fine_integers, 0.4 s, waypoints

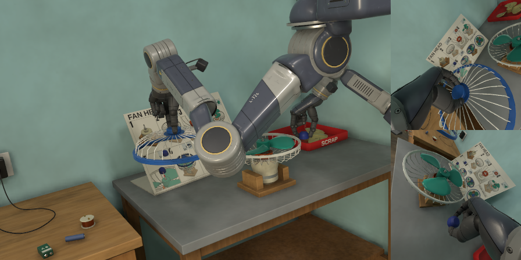R 441 -60 138, 1 0 -100, 65 76 1, 14, tips 15 26 124, 15 66 125, 7 45 63, -10 42 56, -22 42 51. L 443 411 270, 0 0 -100, -94 34 0, 33, tips 16 -22 124, 24 -71 126, 6 -71 125, -10 -43 56, -22 -42 51. Base. Camera -560 848 541, 86 -43 -25, -47 -87 -12
44114,-5977,13847,10865,29375,86,1444,1507,2634,12393,1536,6635,12494,654,4520,6295,-1046,4221,5595,-2196,4165,5061,44279,41076,27030,-18072,25677,8,3347,1566,-2248,12435,2384,-7062,12566,639,-7129,12534,-987,-4299,5562,-2162,-4166,5120,0,0,0

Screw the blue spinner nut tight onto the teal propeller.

43711,-4621,18847,6672,30635,61,96,1671,4470,11818,1800,4811,11929,655,4449,6265,-1070,4245,5569,-2157,4164,5053,44300,41082,27057,-18068,25632,62,1789,1882,-6044,10941,2093,-4956,11949,653,-5225,11738,-1006,-4282,5550,-2105,-4068,5198,34,15,4
